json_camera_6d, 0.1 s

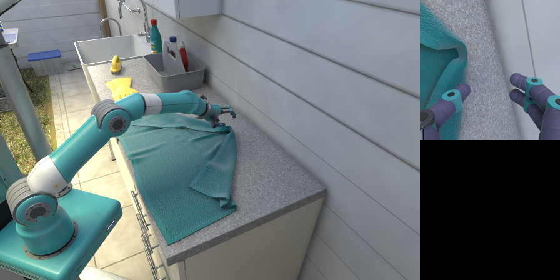R 69 -81 1128, 64 21 74, 65 -66 -38, 40, tips 0 -28 122, 10 27 123, -10 27 123. Camera 1578, 0 -81 -58
{"arm": {"position": [0.069, -0.081, 1.128], "rotation": [-0.406, -0.726, 0.556, 0.651, -0.656, -0.382], "gripper": 0.040, "thumb": [0.000, -0.028, 0.122], "index": [0.010, 0.027, 0.123], "middle": [-0.010, 0.027, 0.123]}}

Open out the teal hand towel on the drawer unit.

{"arm": {"position": [0.039, -0.048, 1.078], "rotation": [-0.183, -0.755, 0.630, 0.835, -0.458, -0.306], "gripper": 0.040, "thumb": [0.000, -0.028, 0.122], "index": [0.010, 0.027, 0.123], "middle": [-0.010, 0.027, 0.123]}}
